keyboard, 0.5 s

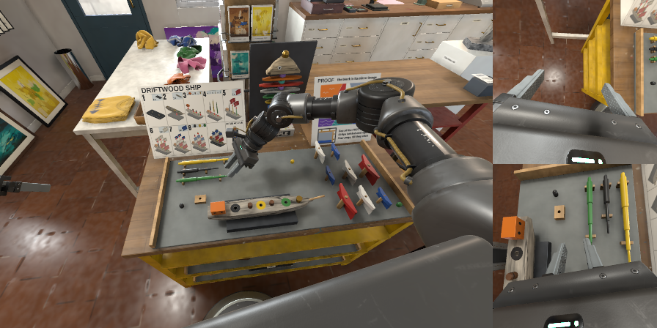R -61 551 437, -58 79 -20, -31 1 95, 32. L -613 448 297, 4 87 50, 100 0 -8, 110. Base. Camera 1453, 0 76 64, 100 0 0

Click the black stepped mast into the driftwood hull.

R> a93 f21 w45 k1 e8 j5
